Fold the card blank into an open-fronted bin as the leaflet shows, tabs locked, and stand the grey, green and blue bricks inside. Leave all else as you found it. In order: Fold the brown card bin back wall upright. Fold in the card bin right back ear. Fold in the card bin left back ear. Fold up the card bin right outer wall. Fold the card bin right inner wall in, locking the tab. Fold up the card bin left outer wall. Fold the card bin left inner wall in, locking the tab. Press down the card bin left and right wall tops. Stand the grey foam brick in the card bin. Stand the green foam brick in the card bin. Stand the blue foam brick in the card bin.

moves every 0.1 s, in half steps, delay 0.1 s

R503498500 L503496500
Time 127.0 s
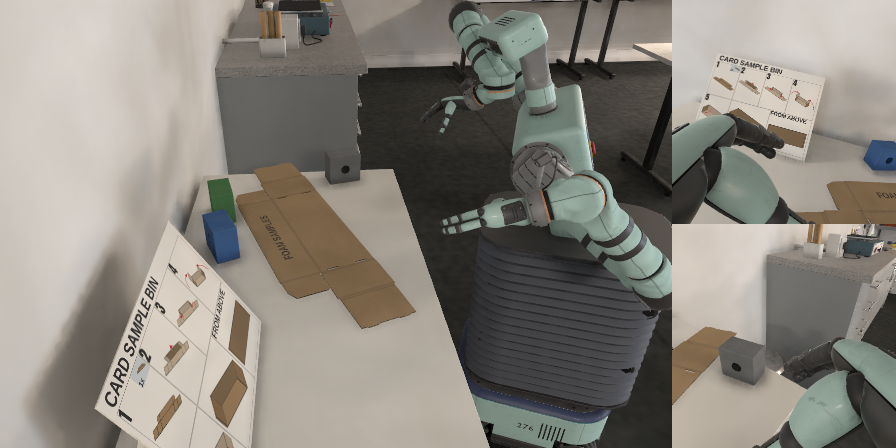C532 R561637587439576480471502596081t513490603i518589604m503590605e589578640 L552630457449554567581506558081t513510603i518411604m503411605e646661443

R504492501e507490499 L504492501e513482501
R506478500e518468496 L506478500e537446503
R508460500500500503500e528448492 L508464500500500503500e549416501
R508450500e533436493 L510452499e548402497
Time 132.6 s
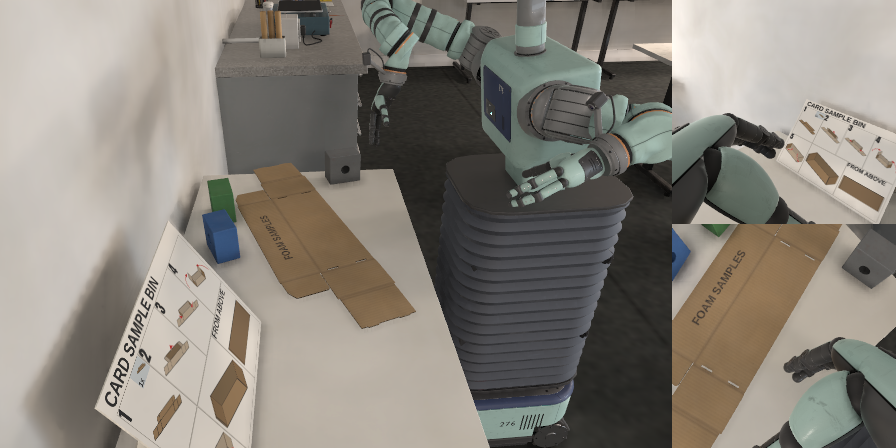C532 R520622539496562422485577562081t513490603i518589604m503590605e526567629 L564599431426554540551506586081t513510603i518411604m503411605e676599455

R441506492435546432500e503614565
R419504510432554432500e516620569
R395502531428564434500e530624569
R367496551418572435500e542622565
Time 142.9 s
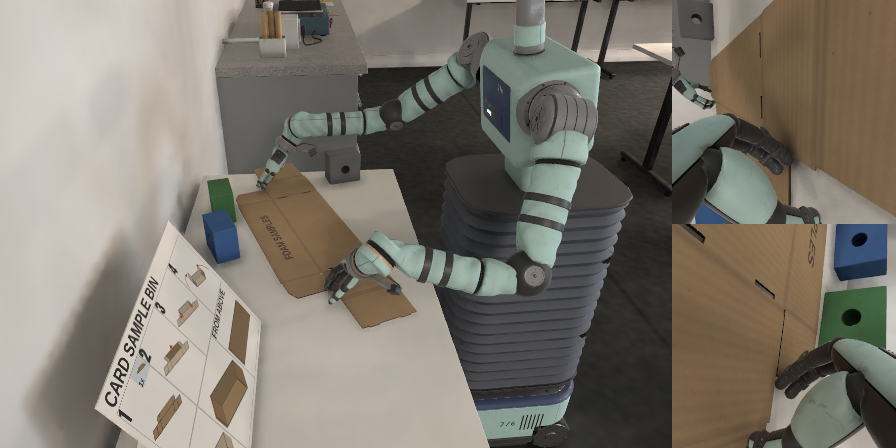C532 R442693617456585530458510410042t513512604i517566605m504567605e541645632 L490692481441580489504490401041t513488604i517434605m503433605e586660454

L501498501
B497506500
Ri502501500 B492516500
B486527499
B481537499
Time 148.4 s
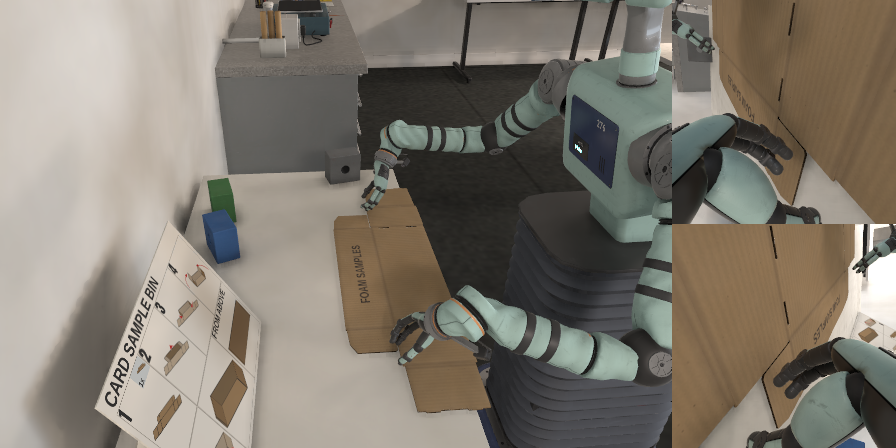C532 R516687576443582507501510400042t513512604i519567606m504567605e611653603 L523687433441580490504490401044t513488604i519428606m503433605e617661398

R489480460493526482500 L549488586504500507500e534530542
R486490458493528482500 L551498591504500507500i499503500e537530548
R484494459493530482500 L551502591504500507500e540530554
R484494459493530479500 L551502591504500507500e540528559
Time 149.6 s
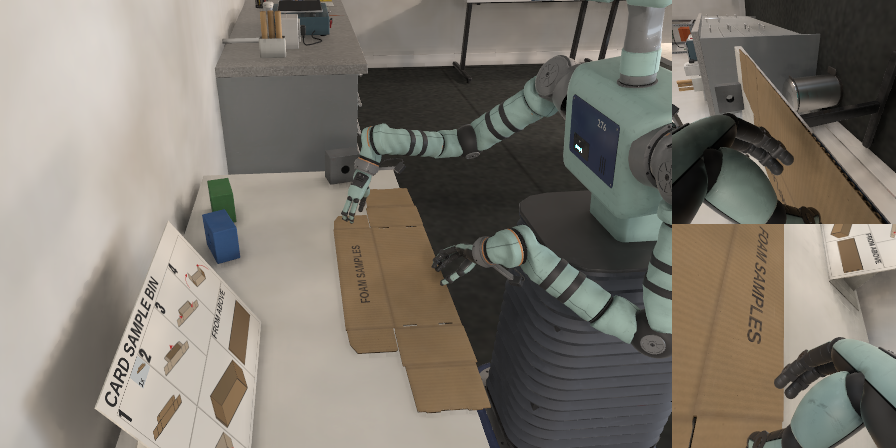C532 R507683550494599515443509419042t513512604i518567605m504567605e589650591 L554688491429571495506499400042t513488604i517434606m503433605e638673424

R487494459494528480500 L506516514
R486494460494528480500 L503502503503500500500
R486494460493528482500
R486494460493528482500
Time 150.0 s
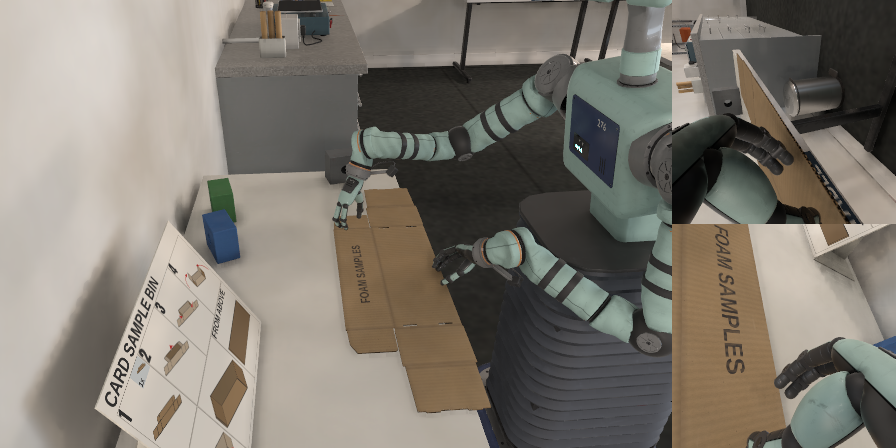C532 R504683541512599510428515433042t513512604i518567605m504567605e581648583 L555691495430571496506500400042t513488604i517434606m503433605e637673425

R486496460493530482500
R487496462493530482500
R487496462494528480500
R486494460493528482500
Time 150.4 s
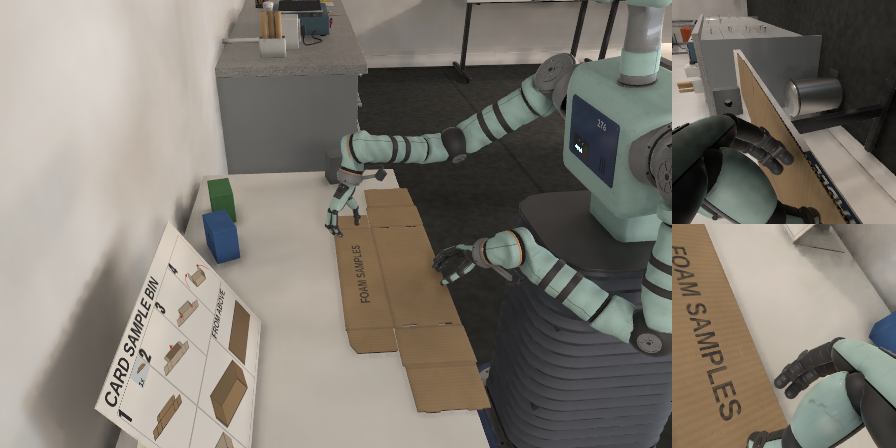C532 R501683533528596500417524449042t513512604i518567605m504567605e575645575 L555691495430571496506500400042t513488604i517434606m503433605e638673425

R487494462493530482500
R487494462493530482500
R487496462493528482500
R487500462493528482500
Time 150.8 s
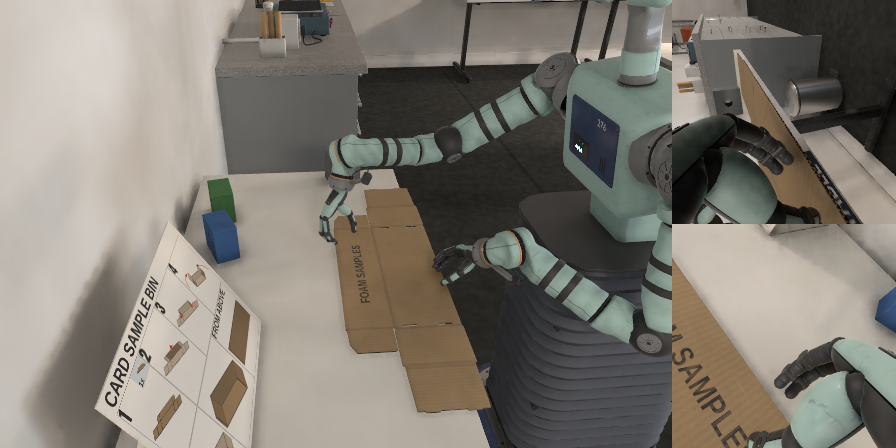C532 R498682524541590487412535467042t513512604i518567605m504567605e569641567 L555691495430571496506500400042t513488604i517434606m503433605e638673425

R490508462494526483500
R494518463497522486500
R499528473499512493500
R504528484
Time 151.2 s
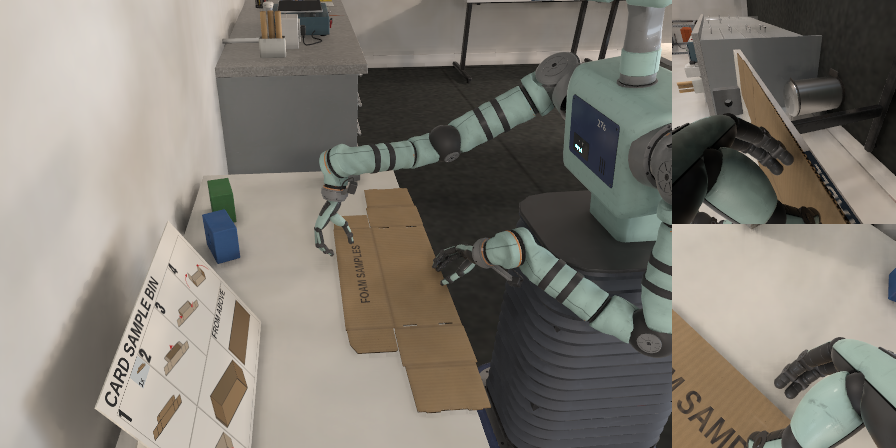C532 R496686515549584476413545481042t513512604i518567605m504567605e565636558 L555691495430571496506500400042t513488604i517434606m503433605e638673425

R504514493
hold
hold
hold
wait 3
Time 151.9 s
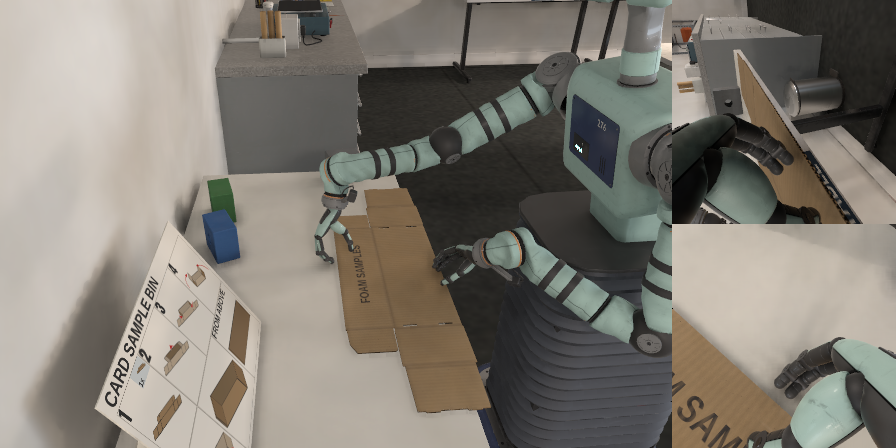C532 R496689514548584476413545481042t513512604i518567605m504567605e565637555 L555691495430571496505500400042t513488604i517434606m503433605e638673425

R504496499
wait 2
L501502499
L503508500
L503510500
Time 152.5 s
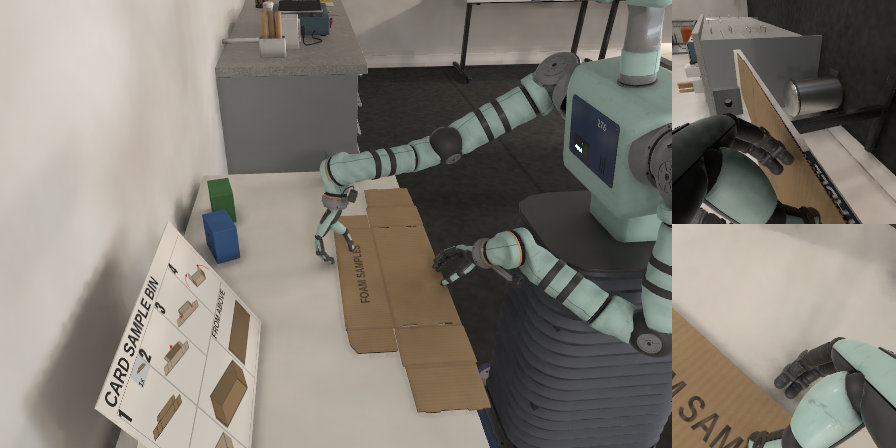C532 R496689514548584476413545481042t513512604i518567605m504567605e565637555 L555692494430571496506500400042t513488604i517434606m503433605e638673425

R504496501 L503510500500502500500
R513498501
R524498501500502500500 Li502499500
R533496504 Li502499500
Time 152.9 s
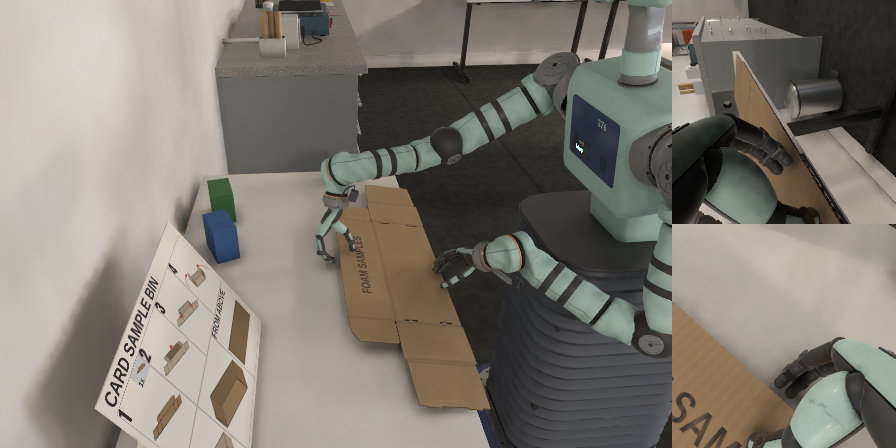C532 R498689514548584476413545481042t513512604i518567605m504567605e565638556 L555693495429571497505501400041t513488604i516434605m503433605e638673424

R533494504
R524488501 Li502499500
R513482501 L500498500i503499500
R506484500 L492482500
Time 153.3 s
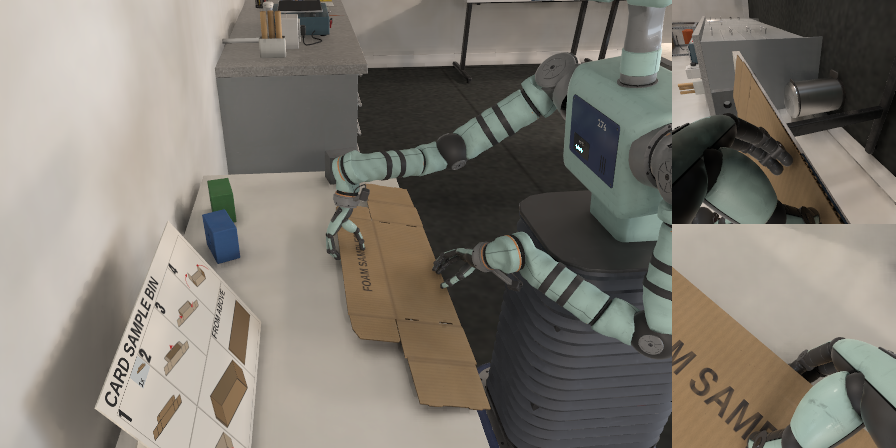C532 R503688514548584475412544482042t513512604i518567605m504567605e570644561 L555694495429571497505501400042t513488604i517434605m503433605e638673424

R504492499 L479466499
R506496500 L448466499i499500500
L421476497e412490497
L417488496e412484494
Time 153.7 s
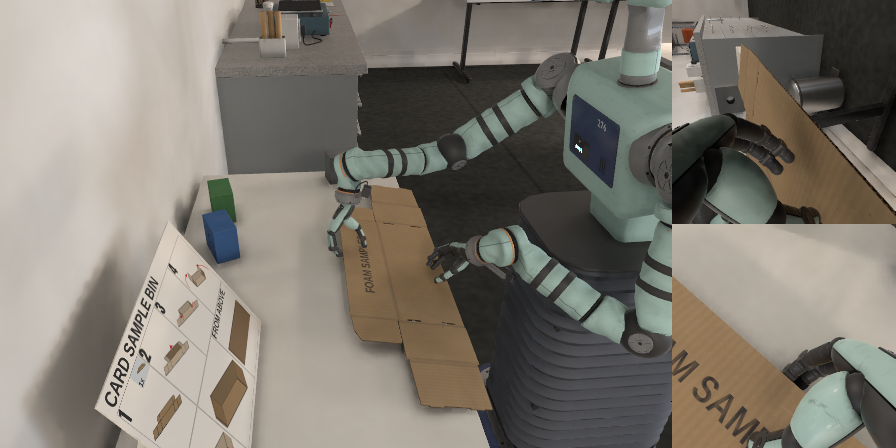C532 R504686514548584475412545482042t513512604i518567605m504567605e570644562 L549689494430571497505501400042t513488604i519433605m503433605e631673424

R504496499 L428498496
L458510497
R506496500 L490524499
R506494500 L503528500
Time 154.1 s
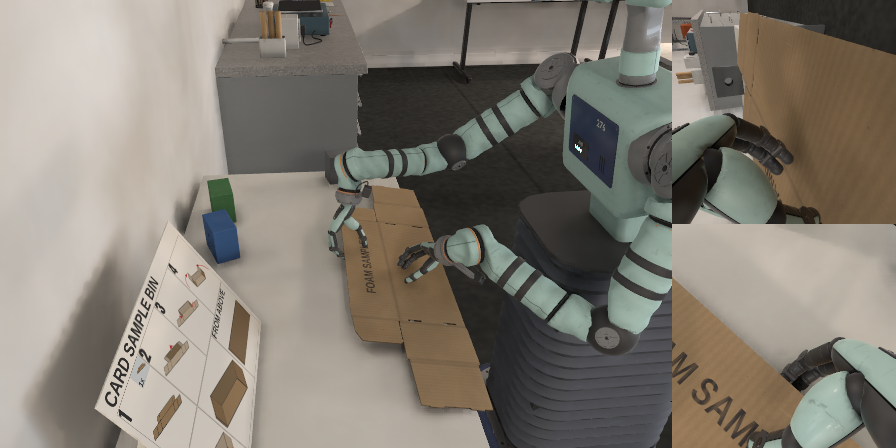C532 R505686514548584475413545482042t513512604i518567605m504567605e571644562 L533689494430571497505500400042t513488604i518433605m503433605e616670424

R506494500 L504530499
Ri500497500 L503522497497500500500
Ri500495500 Li502499501
Ri500494500
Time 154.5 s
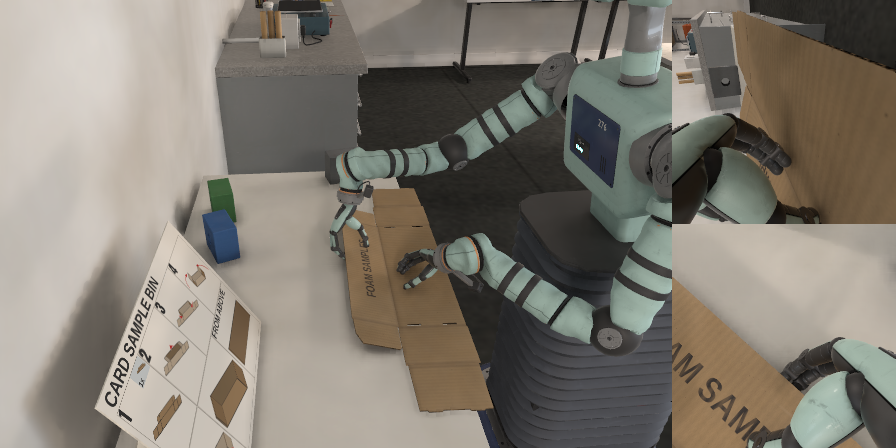C532 R505687514548584475413545482044t513512604i518571605m504567605e571645562 L534693494429570498505502400041t513488604i515434605m503433605e617670423

R500494500i500493499 Li503499501
R501494501499500501500 Li504499501
R511492511496506510500i500492499 Lt500501500
R521488518493510518500i500493500 Li505498501
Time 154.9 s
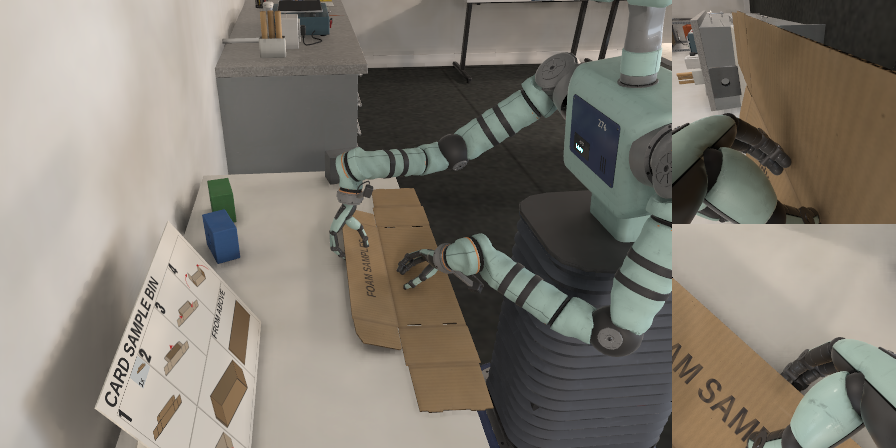C532 R506686515547584474412544482043t513512604i518569605m504567605e571645562 L534693494429570498504502400041t512488604i515434605m503433605e617670423

R530476516492510520500i500492500
R534464508492508520500i500491500 Li505500501
R535464504492508520500i500489499 Li505501500
R540466503492508517500i499488499
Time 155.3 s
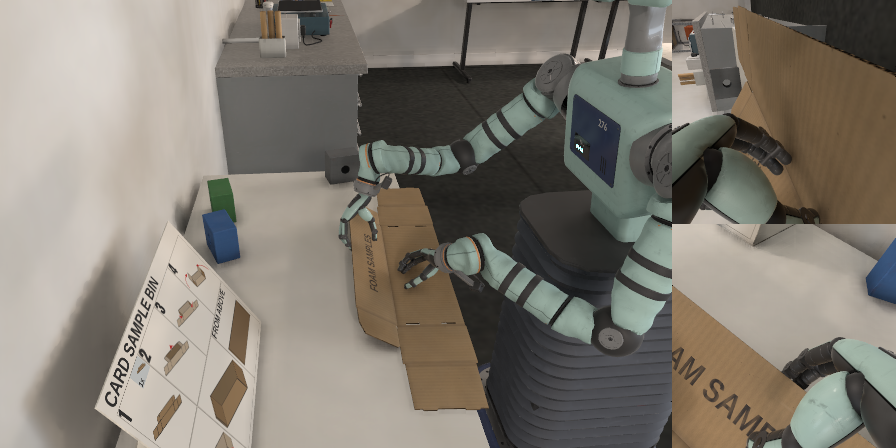C532 R511681517532589466405529486044t513512604i519571605m504567605e580652570 L534693494429570499504502400043t512488604i516432605m503433605e617670423

R542470503492508517500i499488499 Li505502500
R545474503493508518500i499489499 Li505503501
R548478503493508518500i499490499e555532513 Li505503501
R549482501493508518500 L499514496i505503501
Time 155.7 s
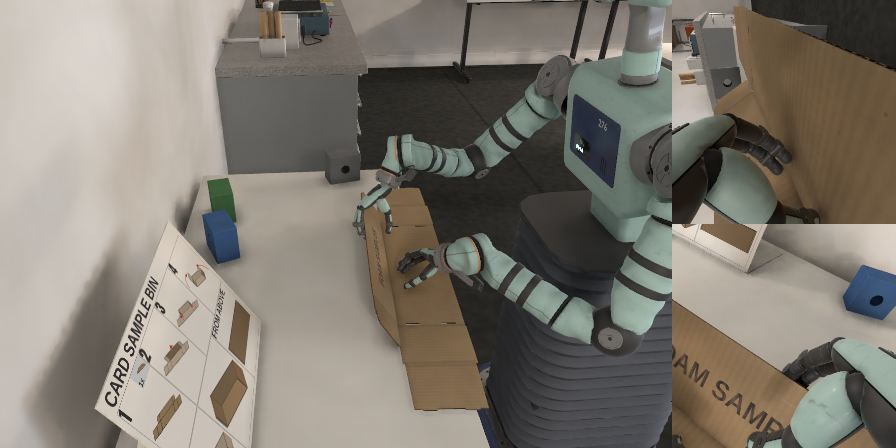C532 R519675517516590460401514492042t513512604i518567605m504567605e590658576 L534693494429570499504503400043t512488604i517432605m503433605e617670423

R551488500494508517500i499490499 Li505504501
R551494500497508517500
R552502501500508517500
R552506501500508517500
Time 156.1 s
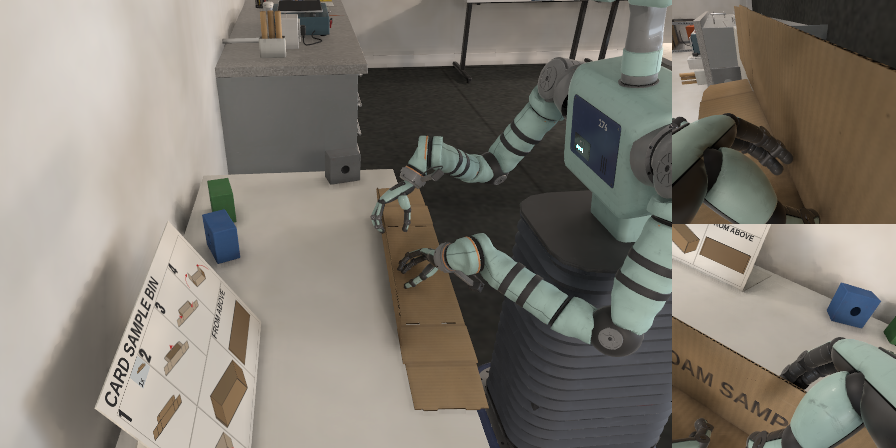C532 R529673517501590456400500498041t513512604i518565605m504567605e603665578 L534692494429570499504503400043t512488604i518432606m503433605e617670423

R551512500500510517500
R547518499500510517500i499493499 Li505504500
R544520499499508516500i499494499
R537518500500506514500 Li505505500
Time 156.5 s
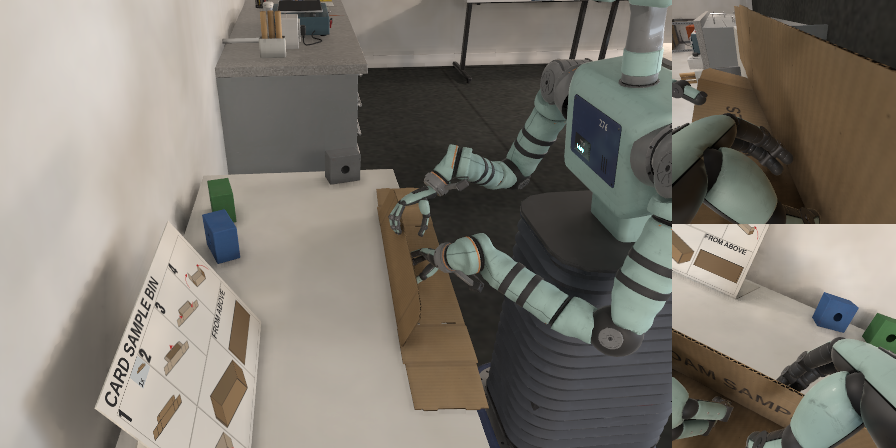C532 R539676516486589456401486505041t513512604i517564605m504567605e619669578 L534692494429570499504503400043t512488604i518432606m503433605e617670423

R523512500500504508500i500496499m500499500
R507504501i500497500
R484494501500498492500
R462486501500494486500i500498500m500498500
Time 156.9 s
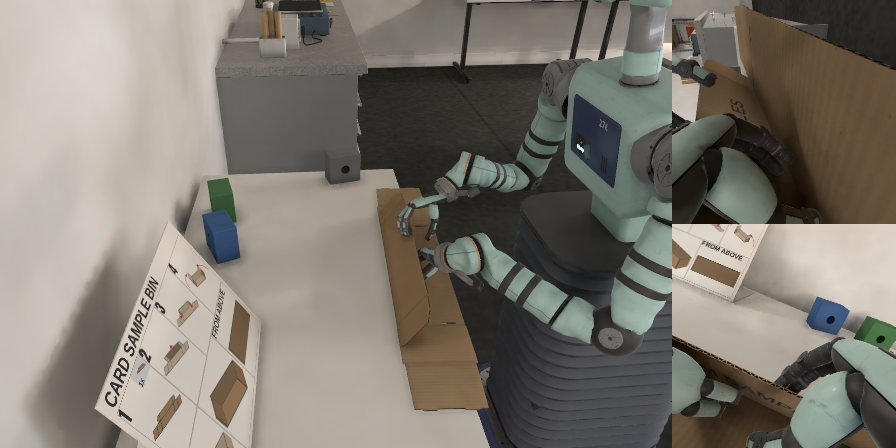C532 R542677516481588456402482507041t513512604i518564605m504568605e628670578 L534692494429570499504503400043t512488604i518433605m503433605e617670423

R445484501499490479500m500498501
R434484504499486473500i500499500m500499500 Li504506500
R432488503497484472500i500499500
R436496507497484472500i499500500m500501500
